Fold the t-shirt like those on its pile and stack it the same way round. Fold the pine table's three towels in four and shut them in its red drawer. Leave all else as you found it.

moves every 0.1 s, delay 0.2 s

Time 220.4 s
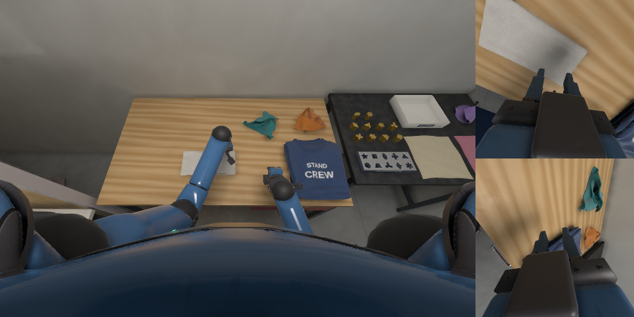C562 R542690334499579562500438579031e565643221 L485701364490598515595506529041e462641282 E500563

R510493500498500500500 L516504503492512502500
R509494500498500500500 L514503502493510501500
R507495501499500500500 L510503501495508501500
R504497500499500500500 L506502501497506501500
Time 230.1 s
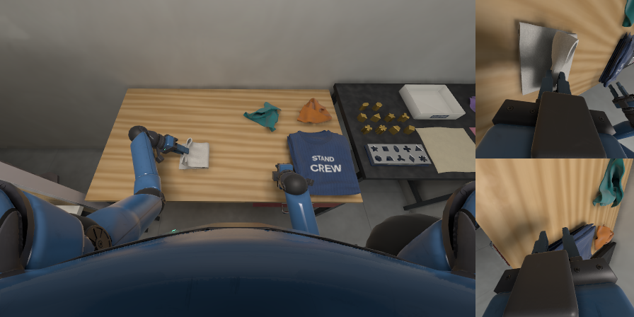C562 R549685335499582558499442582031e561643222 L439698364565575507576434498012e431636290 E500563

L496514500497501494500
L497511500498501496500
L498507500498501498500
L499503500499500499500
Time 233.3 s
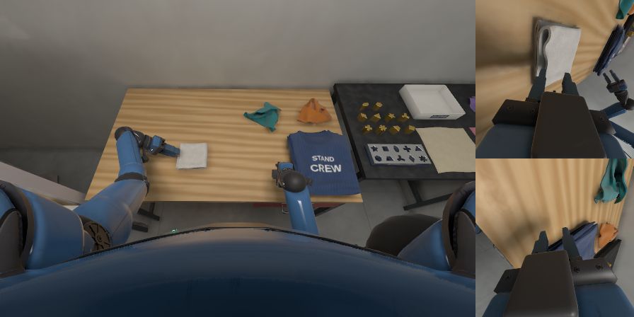C562 R549685336501584555508445583031e561644225 L428695362572570501570428497034e424631295 E500563

R501499508494513507503 L510487503504502508503
R502499508494513507500 L511488503504503508500
R501500508494513506500 L512490504505503507504
R501500508493513506500 L513491504505502507500
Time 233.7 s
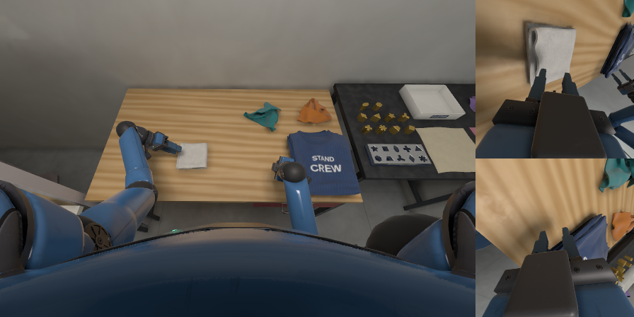C562 R549685339502588547530455584031e559646234 L432690364563578503578438490034e430636290 E500563

R501500508493513507500 L515493505504503507500
R501500508494513507500 L515495505504503507500
R501500508494513506500 L516496505505503507500
R502500508494513505500 L517498505505505508500
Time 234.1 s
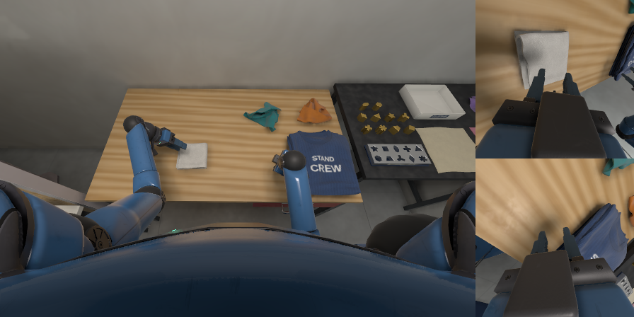C562 R550685344501593536553469579034e558647243 L439687366553585507584449482038e435638287 E500563

R502500509495514504504 L519499506504507508503
R502500509495515503500 L521499508504508508500
R501500509495514503505 L524500509504509508500
R501500509495514503500 L527500510504509508500
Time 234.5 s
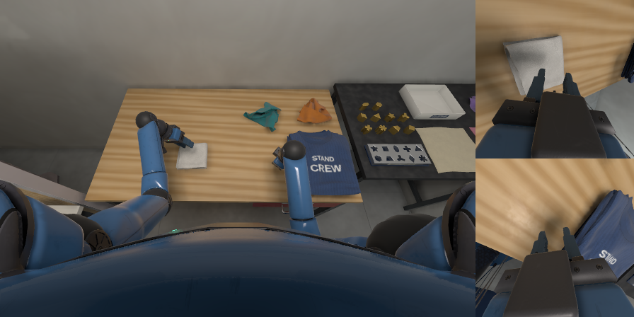C562 R551686347502596529569478569034e557648253 L447686369544590508587460471038e440639287 E500563

R502501508494515503500 L529499512504509508500
R502501508494515503500 L531499513504509508500
R502500509495514503503 L534499513504509508500
R502500509495514503500 L536500514505508508500
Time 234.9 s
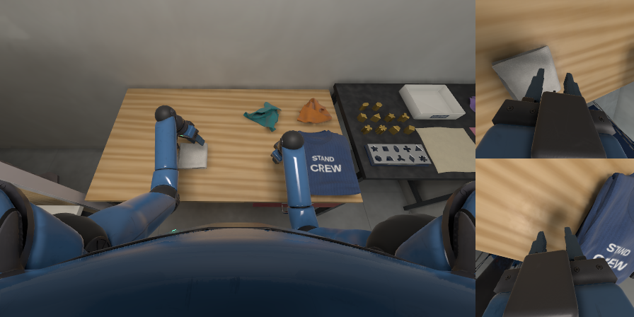C562 R551686351503598520584487553039e556647262 L460686374533594508586474457041e446638290 E500563

R502500509495514503500 L538499516505508508503
R502500509495514503500 L539499516504509508500
R501501509495514503500 L538499516504509507500
R501501507495512502500 L535500514504507506500
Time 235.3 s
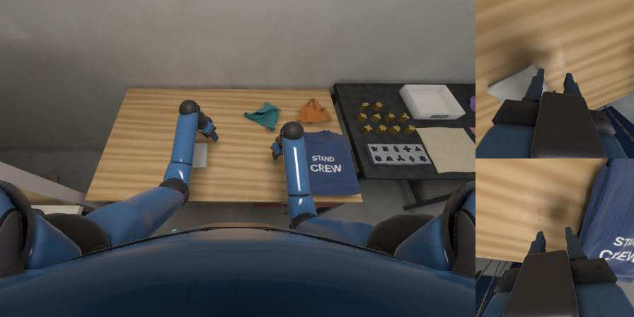C562 R552686356502599511595495531042e556645270 L479686381521597511581489442041e455635295 E500563

R501500506496510502503 L529500512503505505500
R500500504498507501500 L521499509502504504500
R500500502499504501500 L513499505502503502500
L505499501501501501500
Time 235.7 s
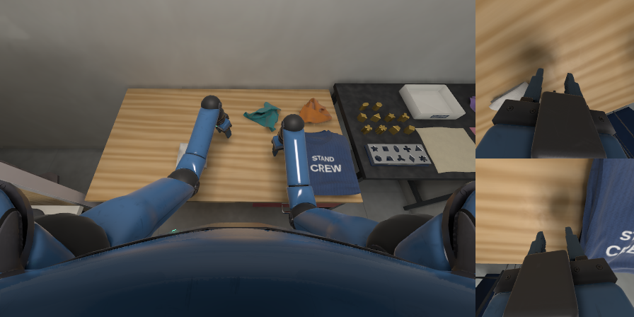C562 R552687358501600506598498519042e556643276 L490687386515598513577497436044e462631301 E500563

hold
hold
hold
hold
hold
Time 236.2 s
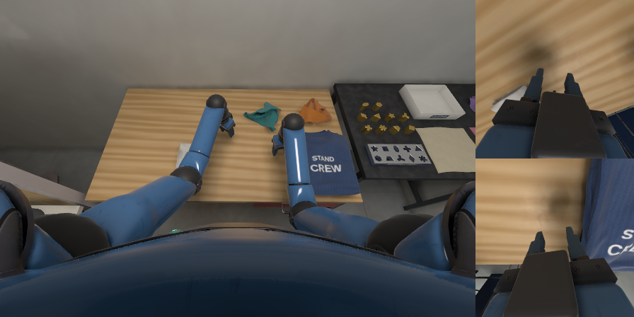C562 R553687358500600505598499517045e556643277 L491686386514598514577498436044e463630301 E500563

B502500500
B506500500
B512500500
B518500500
R500501503 B524500500
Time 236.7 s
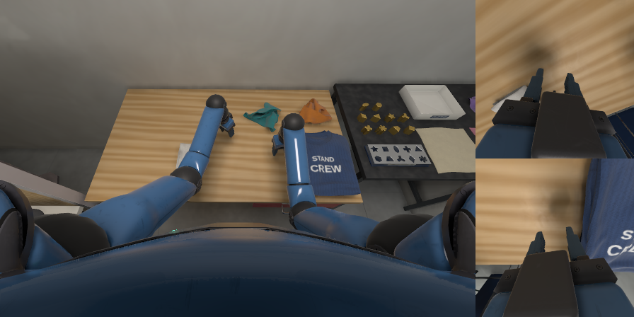C562 R553686359500600506598499517045e556643278 L491686387514598514577498436044e463630303 E500563

B528500500
B530500500
B529500500
B528500500
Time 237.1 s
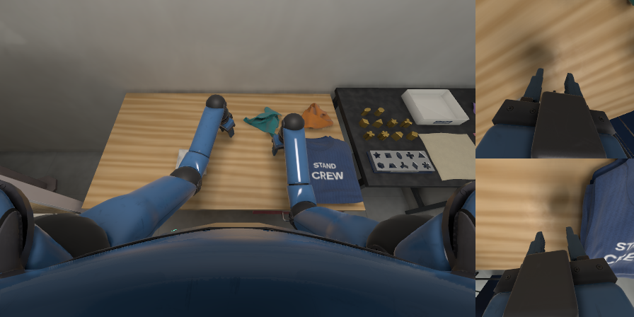C562 R553687358500600505598499517045e556643278 L491686386514598514577498436044e463630303 E500563

B526500500
B523500500
B518500500
B512500500
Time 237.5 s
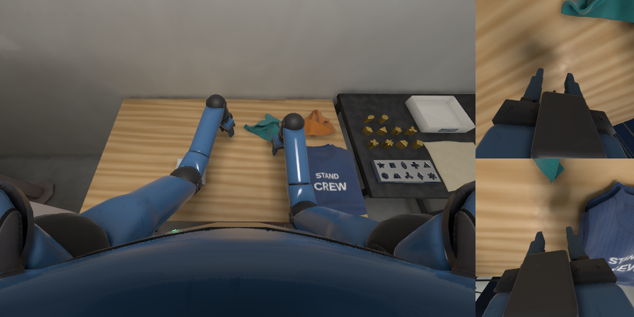C562 R553687358500600505598499517045e556643277 L491686386514598514577498436044e463630301 E500563

hold
hold
hold
hold
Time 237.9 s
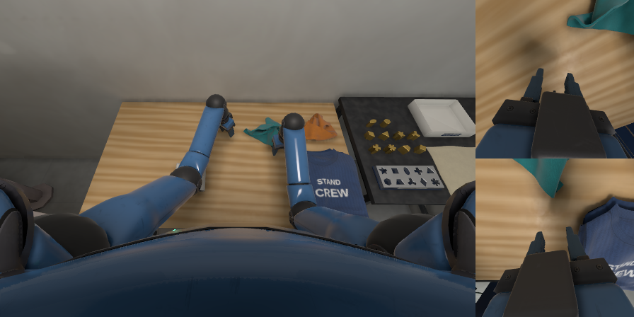C563 R553687358500600505598499517045e556643275 L491687386514598513577498436044e463630300 E500563

hold
hold
hold
hold
